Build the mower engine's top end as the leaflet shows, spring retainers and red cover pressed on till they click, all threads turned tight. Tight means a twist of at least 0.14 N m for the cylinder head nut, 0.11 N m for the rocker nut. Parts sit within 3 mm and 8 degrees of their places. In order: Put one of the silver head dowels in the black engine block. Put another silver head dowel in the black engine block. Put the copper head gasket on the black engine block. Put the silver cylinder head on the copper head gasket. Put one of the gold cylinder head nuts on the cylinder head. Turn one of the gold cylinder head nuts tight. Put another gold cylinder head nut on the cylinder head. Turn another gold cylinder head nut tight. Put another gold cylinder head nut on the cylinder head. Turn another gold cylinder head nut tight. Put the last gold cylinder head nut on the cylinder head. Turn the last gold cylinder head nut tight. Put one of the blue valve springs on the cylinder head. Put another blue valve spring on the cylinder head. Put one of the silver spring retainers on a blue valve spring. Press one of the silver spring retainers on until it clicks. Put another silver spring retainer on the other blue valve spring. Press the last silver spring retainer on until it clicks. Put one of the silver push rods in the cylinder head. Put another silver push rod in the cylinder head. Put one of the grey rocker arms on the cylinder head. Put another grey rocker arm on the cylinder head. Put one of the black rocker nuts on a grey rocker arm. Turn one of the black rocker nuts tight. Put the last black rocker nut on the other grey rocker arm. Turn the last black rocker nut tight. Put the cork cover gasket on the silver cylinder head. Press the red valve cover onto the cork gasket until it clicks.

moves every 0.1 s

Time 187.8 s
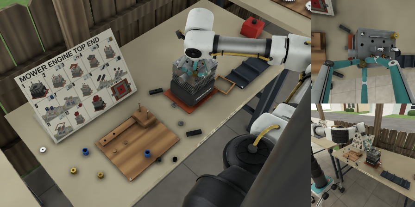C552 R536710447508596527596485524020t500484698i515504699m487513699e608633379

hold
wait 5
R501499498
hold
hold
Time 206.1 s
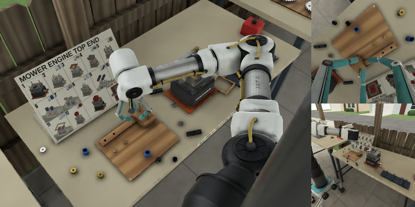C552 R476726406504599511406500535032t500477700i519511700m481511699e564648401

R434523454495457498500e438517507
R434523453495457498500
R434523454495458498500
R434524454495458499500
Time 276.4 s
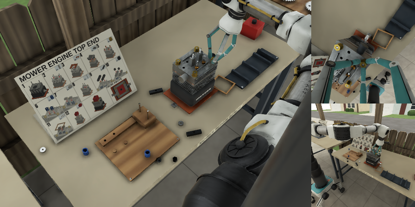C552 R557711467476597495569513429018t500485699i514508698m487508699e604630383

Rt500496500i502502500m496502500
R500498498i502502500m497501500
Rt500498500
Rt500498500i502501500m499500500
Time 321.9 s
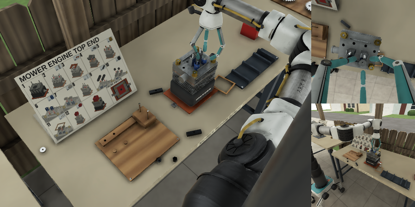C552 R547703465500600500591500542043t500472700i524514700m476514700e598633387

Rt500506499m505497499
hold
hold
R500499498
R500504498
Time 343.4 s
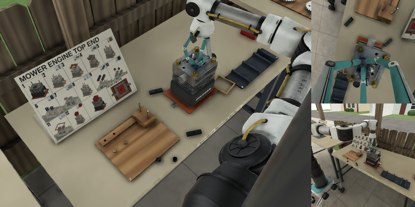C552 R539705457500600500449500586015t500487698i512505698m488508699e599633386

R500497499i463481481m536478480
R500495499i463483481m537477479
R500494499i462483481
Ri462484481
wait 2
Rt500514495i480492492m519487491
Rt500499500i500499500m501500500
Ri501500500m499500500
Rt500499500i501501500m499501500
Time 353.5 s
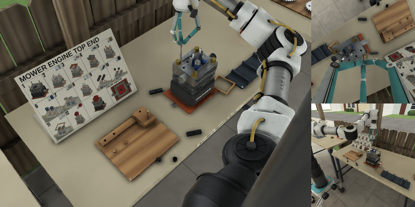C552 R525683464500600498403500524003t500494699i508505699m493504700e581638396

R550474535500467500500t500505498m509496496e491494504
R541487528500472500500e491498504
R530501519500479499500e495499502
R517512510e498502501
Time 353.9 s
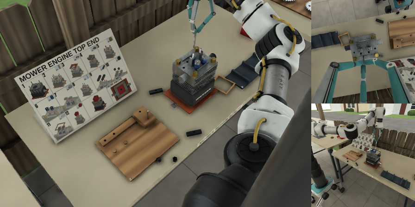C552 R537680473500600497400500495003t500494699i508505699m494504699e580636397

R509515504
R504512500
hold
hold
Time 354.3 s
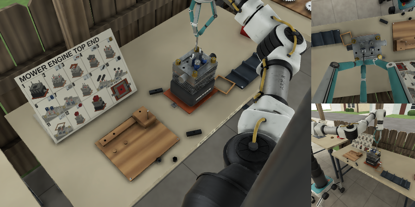C552 R539684474501600498400501492003t500494699i508505699m494504699e581637397

hold
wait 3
R499498497
hold
hold
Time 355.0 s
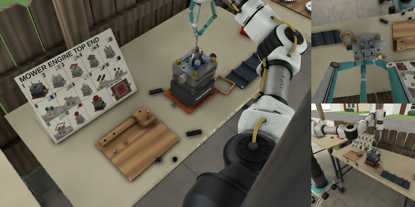C552 R538684474501600498400501492003t500494699i508505699m494504699e581637397

hold
hold
R500508498501500501500
R500517498501500502500
R501525498501500502500
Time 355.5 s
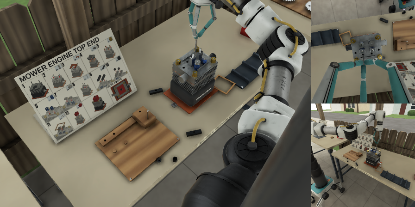C552 R538687474500600499400500492003t500494699i508505699m494505699e582637396

R502527498501500503500
R501522498
R500516498i491496496m507495497
hold
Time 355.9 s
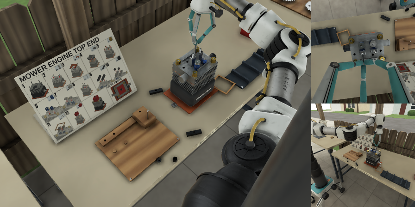C552 R538694474498600499400498492003t500494699i508505699m494504699e585638395

R500503498
R500500498501500500500
hold
hold
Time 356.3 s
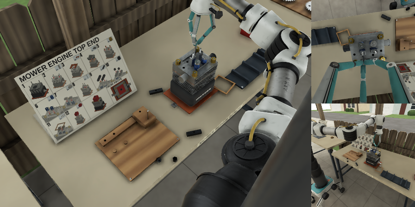C552 R538695474498600500400498492003t500494699i508505699m494504699e586638394

hold
R500506498
R500514498
R500520498
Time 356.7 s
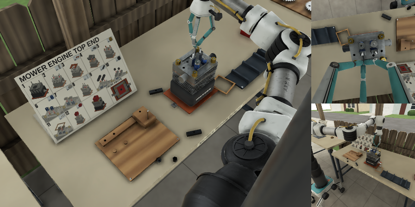C552 R538697474498600500400498492003t500494699i508505699m494504699e586638394

R500521498
R500518498
R500514498
R500508498
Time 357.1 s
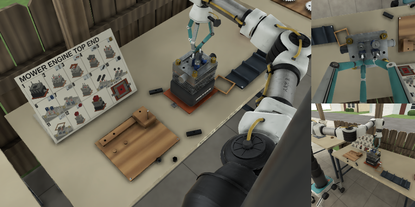C552 R538703474498600500400498492003t500494699i508505699m494504699e587639394

R500504498t500504499i493497498m506497498
Rt500501499i498499499m502499499
R500499498t500499500i501500500m499500500
Rt500499500i501501500m499501500
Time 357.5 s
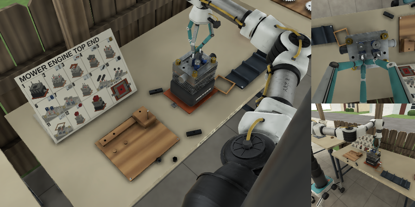C552 R538704474498600500400498492005t500492699i509505699m493505700e587639394

Rt500498500i501501500m498501500
Rt500497500i502501500m498501500
Rt500494500i504502500m496502500
hold
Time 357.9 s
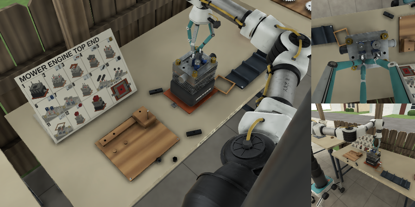C552 R538704474498600500400498492013t500488699i512507699m489506700e587639394

Ri501501500
hold
hold
hold
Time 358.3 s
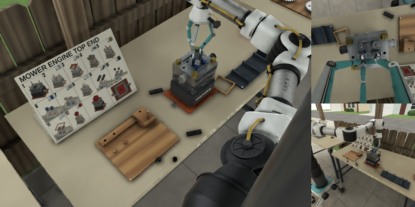C552 R538704474498600500400498492016t500486699i512508699m488507700e587639394

R499485497
R497472494
R486464483500499500500
R474467470t500498500i502501500m498501500
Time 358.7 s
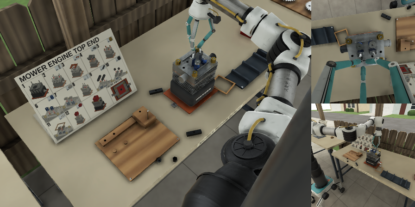C552 R536697472498600500400498491016t500486699i512508699m488507700e587638394

R462482457500498499500
R454500450500497499500t500498500
R452519446
R452531446499497500500
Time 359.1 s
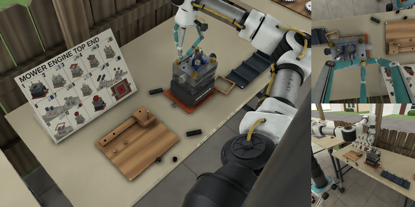C552 R523698457499600501401499489020t500484700i514509699m486508700e589638393

R453539447499497500500
R453541448
R453542448500498500500
R453542448500498500500e489511505
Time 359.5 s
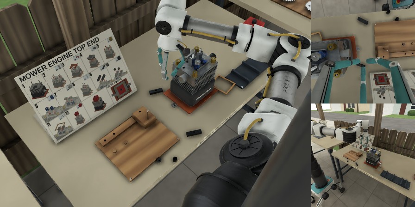C552 R508711441500600500401500486020t500484700i514509699m486508700e588641393

R454543448500497500500
R454541449
R459538454499498500500
R466531460499498500500
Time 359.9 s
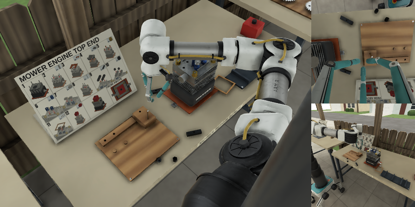C552 R495724427500600500401501484020t500484700i514509699m486508700e582645395

R477520473
hold
hold
hold
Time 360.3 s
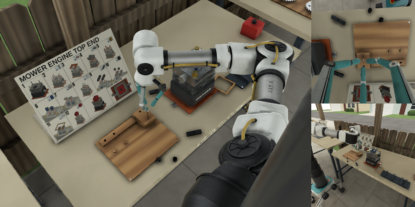C552 R490728422500600500401500483020t500484700i514509699m486508700e578649396

hold
hold
hold
hold
R501499500
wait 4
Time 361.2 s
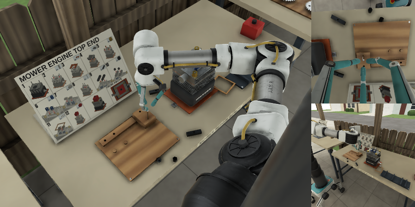C552 R491728422500600500401500483020t500484700i514509699m486508700e579649396

R499510499
R499521499
R499528499
R499527499
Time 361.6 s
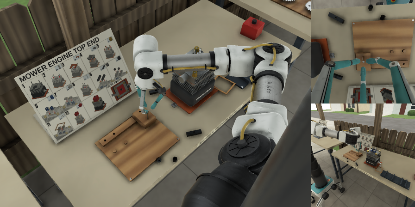C552 R490734422500600499401500483020t500484700i514509699m486508700e578650396

R500518498
R500509498501500501500
hold
hold
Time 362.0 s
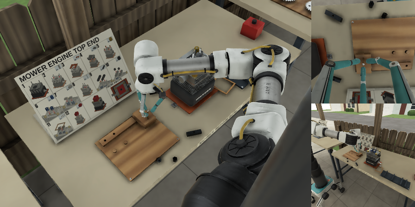C552 R490738422500600500401500483020t500484700i514509699m486508700e578652396

hold
Rt500503500i498498500m503498500
Rt500505500i496497500m505497500
Rt500505500
Rt500505500i496498500m505497500
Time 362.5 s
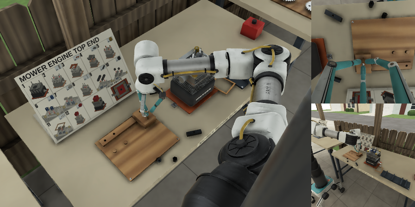C552 R490738422500600500401500483011t500488700i511506699m490506700e578652396

Rt500505500i496498500m505497500
Rt500505500i496498500m505497500
Rt500505500i496498500m505497499
Rt500504498i495497498m506496497
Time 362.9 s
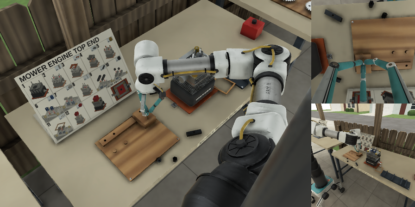C552 R490738422500600500401500483004t500492700i509505700m494504701e578652396

R500498499t500506497i491495496m509495495
R500493499
R500485499m508496497
R500475498i493495497
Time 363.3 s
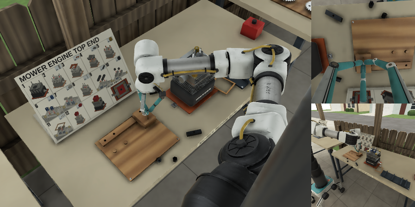C552 R490736422500600500401500483003t500493699i508505700m495503699e578651396

R500469498
R500465498
R500466499
R500474499
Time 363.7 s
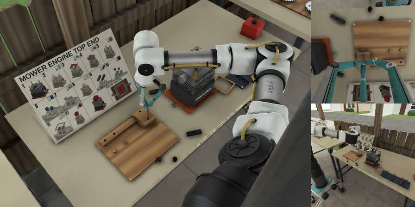C552 R490727422499600500401499483003t500493699i508505700m495504700e579649396

hold
hold
hold
hold
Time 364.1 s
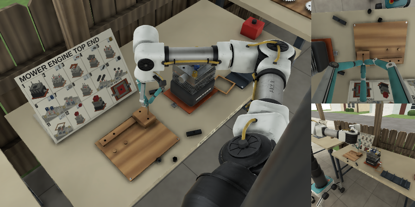C552 R490723422500600500401500483003t500493699i508505700m495504700e579648396

R500498498
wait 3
R500498498
hold
hold
R507490507500499500500
R516482516500498500500
R527470528499497500500
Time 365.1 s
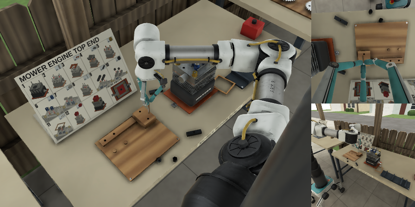C552 R492721424500600500402500482003t500493699i508505700m495504700e580647396

R534463536499495500500
R539457542499495500500t500505498i492495496
R541455544499494500500
R542454545498494499500
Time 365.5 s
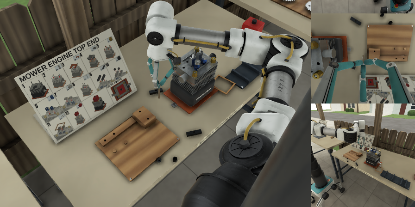C552 R503710436500600499403499477003t500493699i508505699m495503700e585642394

R542453545499494500500
R542453545499494500500
R542453545499494500500
R542453545499494500500
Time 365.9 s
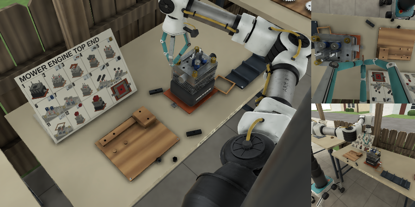C552 R516696451499600497404498471003t500492699i508505699m495503700e586639394

R541455543499494499500e485493508
R537460538499495499500
R531468531
R520483520500498499500
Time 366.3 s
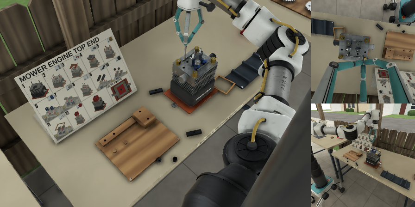C552 R527683464500600495406498466003t500492699i508505699m495503700e581637396

R511498510
R504505502
hold
hold
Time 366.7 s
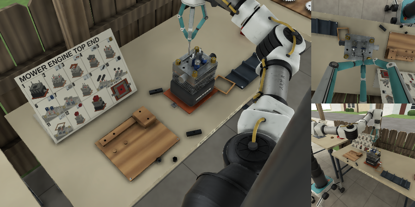C552 R530683467500600495406499465003t500492699i508505699m495503700e580637397

hold
hold
R500508498501500501500
R500517498502500501500
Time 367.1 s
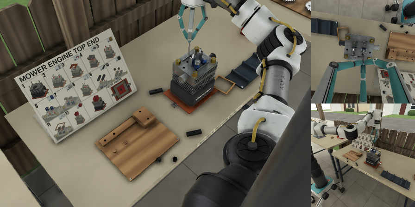C552 R530685467500600496406499465003t500492699i508505699m495503700e581637397

R500525498503500501500
R500527498504500501500
R500523498
R500516498
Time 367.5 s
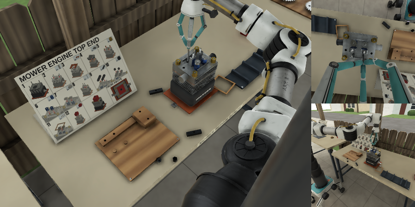C552 R530693467500600499406499465003t500492699i508505699m495503700e585638395

R500508498
hold
hold
R500499498
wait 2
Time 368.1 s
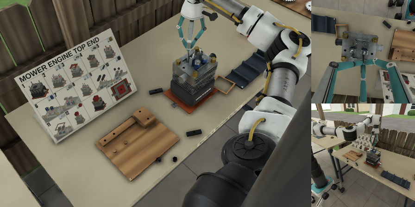C552 R530695467499600499406499465003t500492699i508505699m495503700e586638394

R500506498
R500514498
R500520498
R500521498
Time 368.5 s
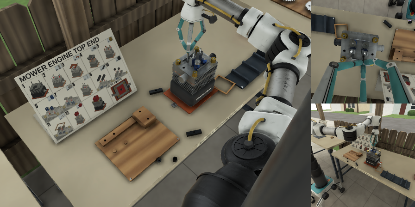C552 R530698467499600499406499465003t500492699i508505699m495503700e586638394

R500519498
R500514498
R500508498
R500503498t500504499i494496498m506497498
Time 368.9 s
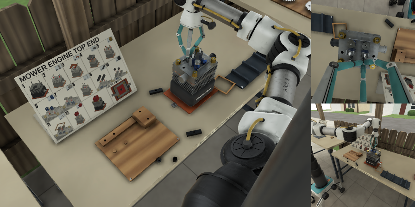C552 R530704467499600499406499465003t500492699i508505699m495503700e587639394

Rt500501499i498499499m502499499
Rt500499500i501500500m499500500
Rt500499500i501501500m499501500
Rt500498500i502501500m498501500
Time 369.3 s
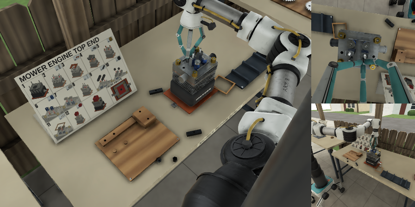C552 R530704467499600499406499465006t500491699i509505699m493504700e587639394

Rt500497500i502501500m498501500
Rt500496500i503502500m497502500
Ri502501500m495503500
Rt500498500
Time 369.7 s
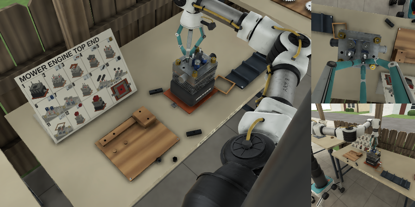C552 R530704467499600499406499465013t500487699i512507699m490506700e587639394

hold
Rt500499500
hold
hold
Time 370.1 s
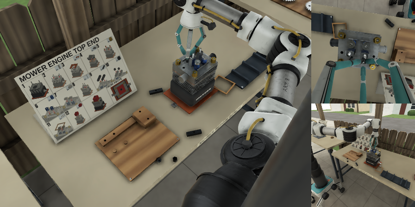C552 R530704467499600499406499465016t500486699i512507699m487508700e587639394

hold
hold
R500483498
R500469495500497500500t500497500i503502500m498501499
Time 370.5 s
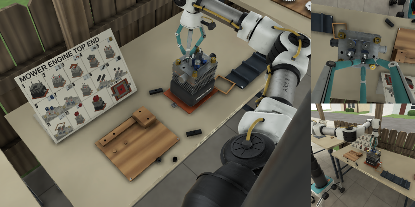C552 R530704467499600499406499465016t500486699i512507699m487508700e587639394

R502462479500486500500t500491500i508504500m493504499
R504468459500472500500t500487500i511506500m489506500
R507489441501460500500
R509511431501453500500
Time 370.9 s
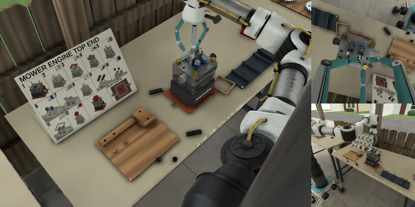C552 R531694458499600500417499445039t500473699i522513699m478513699e593635390

R509531427500450500500t500499500
R508543428499450500500
R507552432499453500500e532481471
R507559437499457500500
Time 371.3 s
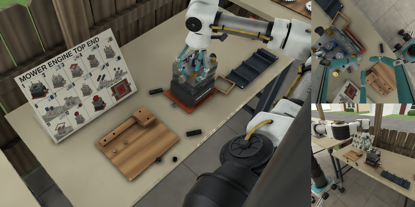C552 R534706437500600501456501410042t500472699i524513699m476514700e606627380

R506564443499461500500
R506569447499465500500
R505571451500467500500
R505571454500469501500
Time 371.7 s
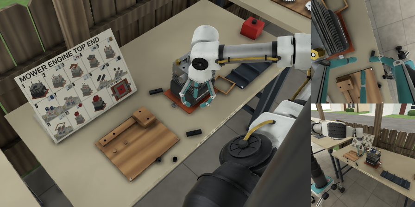C552 R536727421501600500495500400042t500472699i524513699m476514700e610625376

R505564459500473501500
R504554465500477501500
R502536476500485501500
R501519486
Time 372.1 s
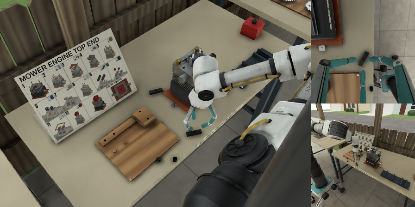C552 R537745410500600500521500402042t500472699i524513699m476514700e609625377

hold
R500501497500499500500
hold
hold
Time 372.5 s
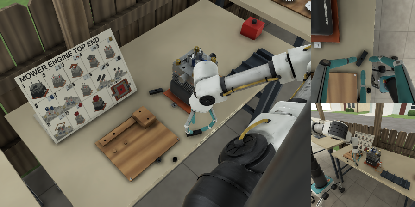C552 R537747408500600500524500403042t500472699i524513699m476514700e609626377

R499511499
R499523499500501500500
R499530499
R499528499
